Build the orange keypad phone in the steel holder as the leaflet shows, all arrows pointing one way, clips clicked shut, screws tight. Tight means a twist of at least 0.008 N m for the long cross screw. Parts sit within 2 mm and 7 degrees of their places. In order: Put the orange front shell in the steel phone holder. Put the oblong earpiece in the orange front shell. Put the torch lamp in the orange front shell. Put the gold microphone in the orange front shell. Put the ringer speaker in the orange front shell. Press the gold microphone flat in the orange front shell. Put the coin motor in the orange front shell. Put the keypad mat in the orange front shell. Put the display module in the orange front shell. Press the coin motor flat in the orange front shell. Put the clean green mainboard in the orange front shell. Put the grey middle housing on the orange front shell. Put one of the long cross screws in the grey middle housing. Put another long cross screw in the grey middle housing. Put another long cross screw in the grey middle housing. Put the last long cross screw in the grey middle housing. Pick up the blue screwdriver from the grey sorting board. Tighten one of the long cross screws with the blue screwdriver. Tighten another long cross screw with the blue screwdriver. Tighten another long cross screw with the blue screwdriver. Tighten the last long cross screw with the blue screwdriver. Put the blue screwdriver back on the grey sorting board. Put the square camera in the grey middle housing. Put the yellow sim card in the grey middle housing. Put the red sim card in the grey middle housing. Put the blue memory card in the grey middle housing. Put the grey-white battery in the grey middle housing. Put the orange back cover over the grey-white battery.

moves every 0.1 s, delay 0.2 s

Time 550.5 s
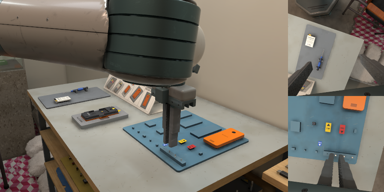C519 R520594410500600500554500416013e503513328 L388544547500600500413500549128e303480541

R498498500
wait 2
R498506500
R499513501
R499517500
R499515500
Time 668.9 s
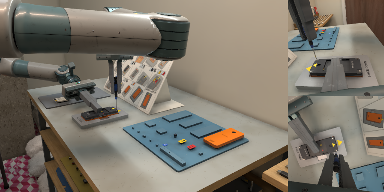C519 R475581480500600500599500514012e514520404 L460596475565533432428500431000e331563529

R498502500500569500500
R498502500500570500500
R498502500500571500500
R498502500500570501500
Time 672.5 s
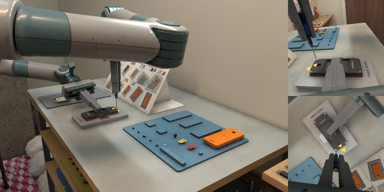C519 R476580480500600500509500600012e513524405 L460596475565533432428500431000e331563529

R498499500500431500500
R498499500500431499500
R498499500500430499500
R498499500500430500500e500497502
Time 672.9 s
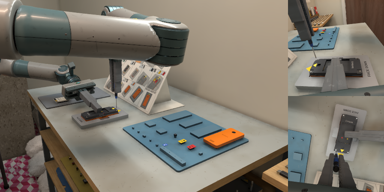C519 R475579480500600500424500565012e513523405 L460596475565533432428500431000e331563529

R498499500500430500500
R498499500500430500500
R498498500500430500500
R498499499500430500500
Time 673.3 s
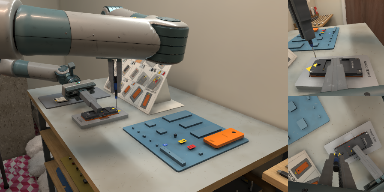C519 R475579480500600500401500486012e513522405 L460596475565533432428500431000e331563529

R498499499500431500500e500497501
R498499499500431500500
R498498499500430500500
R498499499500430500500
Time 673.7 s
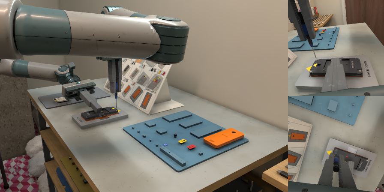C519 R475579480500600500437500423012e513522405 L460596475565533432428500431000e331563529

R499499499500430499500
R499499499500430499500
R499499498500430499500e500496501
R499499498500430500500
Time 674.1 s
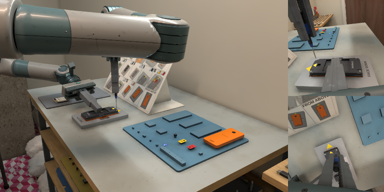C519 R475579480500600500527500404012e513521405 L460596475565533432428500431000e331563529

R499499499500431500500
R500498499500431500500
R500499500500430499500
R500501500500430499500
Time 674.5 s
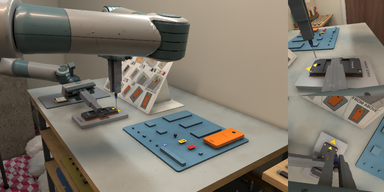C519 R475579479500600500590501456012e513520404 L460596475565533432428500431000e331563529

R499503500500448499500
R498504500500491500500
R498504499500534500500e500502500
R498502499500560500500e500502500
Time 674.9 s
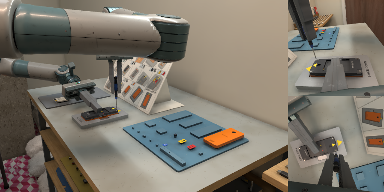C519 R475580480500600500599500516012e513521404 L460596475565533432428500431000e331563529

R498502499500568500500
R498502500500570500500
R498502500500570501500
R498502500500571501500e499502503
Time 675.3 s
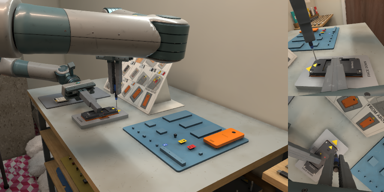C519 R475581480501600501583500444012e513521404 L460596475565534432428500431000e332562529

R498502500500571501500
R498501500500571501500
R498501500500570501500
R498502500500570500500
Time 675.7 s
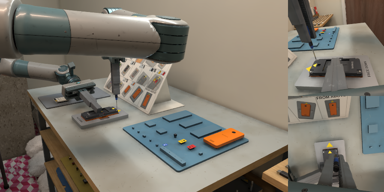C519 R475581480500600500512500401012e513522405 L460596475565533432428500431000e332563529

R498502501500570500500
R498502501501571500500e499503502
R498502501501570500500
R498501500501556500500
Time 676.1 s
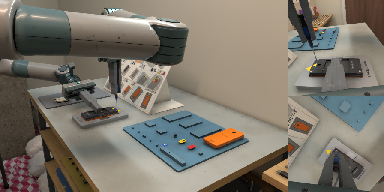C519 R475581480500600499434500425012e513523405 L460596475565533432428500431000e332563529

R498501500501533500500
hold
hold
hold
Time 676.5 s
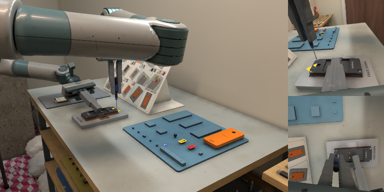C519 R475581480501600500406500466012e513523405 L460596475565533432428500431000e332563529

R498501501501504501500
R498501501501524501500
R499501501501546501500
R499500500501562500500
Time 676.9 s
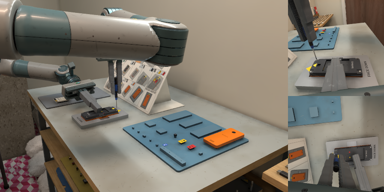C519 R475581480500600500405500469012e513523405 L460596475565533432428500431000e332563529

R499500500501568500500e499503501
R499500500500570500500
R499500500500570500500
R499500499500570500500
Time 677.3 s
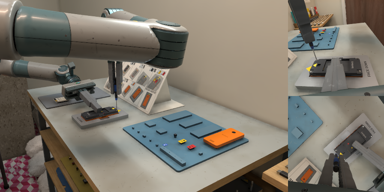C519 R475581480500600500413500550012e513525405 L460596475565534432428500431000e331563529

R498500499501570500500e500503499
R498500499501570500500
R498500499500570500500
R498500499500570500500
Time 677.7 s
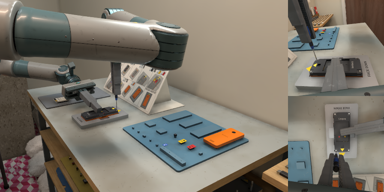C519 R476581480500600500480500598012e513525404 L460596475565533432428500431000e332563529

R498500499500570500500e500502500
R498499500500548500500
R498495500500504500500
R498493501500462500500e502486500
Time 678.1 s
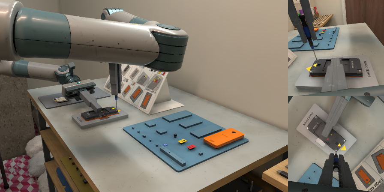C519 R476581480500600500556500583012e513526404 L460596475565533432428500431000e331563529

R499493501500439500500e502482501
R499495500500432500500
R499498500500431500500
R499499500500430500500
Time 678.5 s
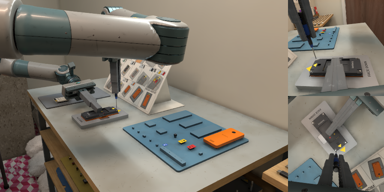C519 R475580480500600500502500600012e513521405 L460596475565533432428500431000e331563529

R499499500500430500500
R498499500500430500500
R498499500500431500500e500498501
R498499500500431500500
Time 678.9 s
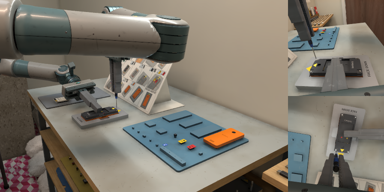C519 R476579480500600500434500575012e513521405 L460596475565533432428500431000e331563529

R498498500500430500500
R498498499500430500500
R498498499501430500500
R498499499500430500500e500498501
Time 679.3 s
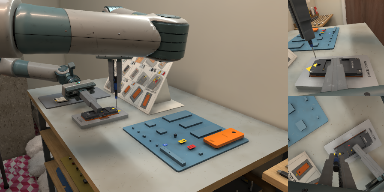C519 R475579480500600500401500490012e513521405 L460596475565533432428500431000e331563529

R498499499500430500500
R498499499500430500500
R498499499500430500500
R498499499500431500500e500498501
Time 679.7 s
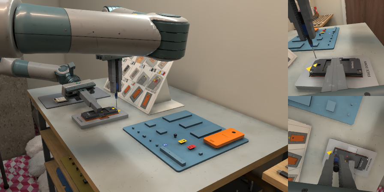C519 R475579480500600500434500425012e513520405 L460596475565533432428500431000e331563529

R498499499500431499500
R499499499500430499500
R499499499500430500500
R499499499500430500500
